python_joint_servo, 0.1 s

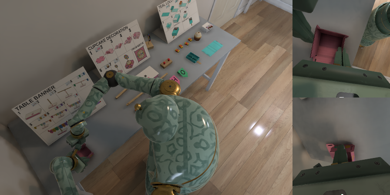R joints 102 18 -100 85 -115 71 -96, 587 -2 51, 19 28 -94, -53 -78 -34, 0. L joints 86 26 -80 81 127 -98 -43, 531 63 27, -24 -35 -91, -82 57 0, 1. Torso joints 214. Base. Camera 179 264 1096, 4 -51 -86, -100 -9 0
right.servo_j([1.788, 0.312, -1.741, 1.485, -2.003, 1.239, -1.682])
right.gripper.move(0.000)
left.servo_j([1.501, 0.448, -1.391, 1.410, 2.223, -1.710, -0.746])
left.gripper.move(0.001)
torso.move(0.214)
base.move(0.000, 0.000, 0.000)

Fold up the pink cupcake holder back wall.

right.servo_j([1.797, 0.315, -1.732, 1.466, -1.977, 1.249, -1.719])
left.servo_j([1.498, 0.446, -1.390, 1.407, 2.215, -1.703, -0.746])
left.gripper.move(0.000)
